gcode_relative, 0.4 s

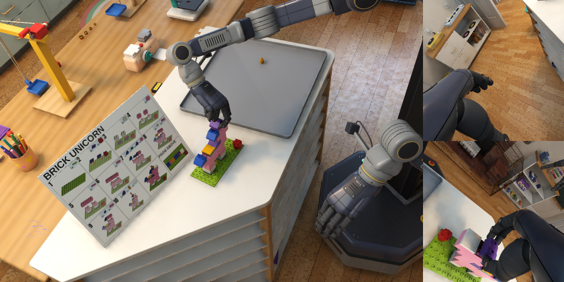R 586 -247 173, 18 10 -98, -45 90 1, 26, tips 15 28 123, 24 69 125, 7 69 124, -10 43 56, -22 41 51. L 516 231 235, 0 0 -100, -100 0 0, 96, tips 15 12 123, 21 -106 124, 4 -106 125, -13 -107 122, -28 -104 102. Base. Camera 909 553 1139, -22 -59 -78, -86 49 -14

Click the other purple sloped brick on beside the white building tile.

T1 G91 G1 X-3.2 Y-1.0 Z-1.8 A0.2 B-0.9 C0.5 S11.6
